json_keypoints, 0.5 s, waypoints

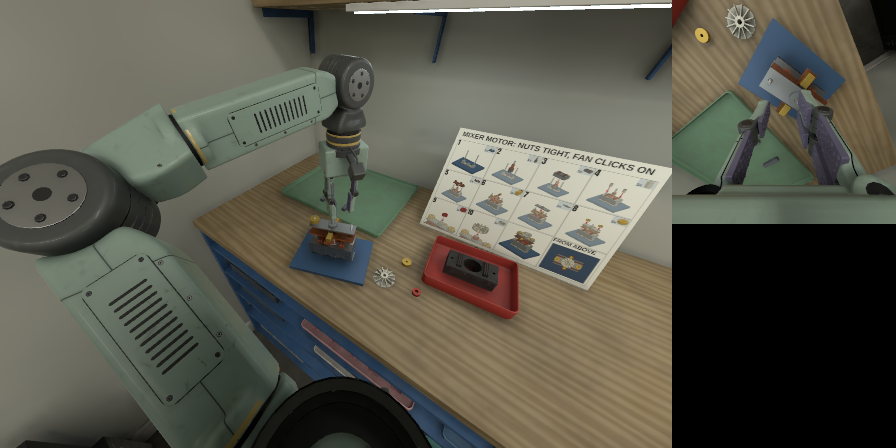R 651 14 1035, 0 1 -100, -36 93 1, 33. Base. Head 3 42. Camera 240 4 1350, 74 4 -67, 5 -100 0
{"arm": {"points": [651.0, 12.7, 1154.9, 660.4, -11.2, 1034.7, 641.1, 38.5, 1035.1]}, "base": [0.0, 0.0, 0.000], "head": [0.052, 0.732]}

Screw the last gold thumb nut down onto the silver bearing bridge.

{"arm": {"points": [638.0, -87.7, 1131.7, 664.0, -92.4, 1011.6, 611.7, -82.0, 1011.7]}, "base": [-0.1, 0.0, 0.000]}
